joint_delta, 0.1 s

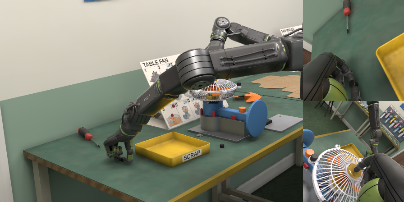R joints 72 16 -45 59 99 -98 -68, 530 -47 215, -5 17 -98, -33 93 18, 55, tips 15 -1 125, 15 94 125, 6 43 74, -10 40 66, -22 39 59. L joints 87 59 -123 72 81 -20 26, 567 447 -4, 1 0 -100, -100 -1 -1, 3, tips 19 -33 106, 18 -57 108, 6 -45 63, -10 -43 56, -22 -42 51. Torso joints 416. Base. Camera -455 1348 557, 67 -70 -25, -73 -68 -5

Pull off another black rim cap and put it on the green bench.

R498498488502485502501485t500500500i501491502m500500499r500500500l500500500 L499498501497505499495499t500501500i500499500m500500500r500500500l500500500 B500500500
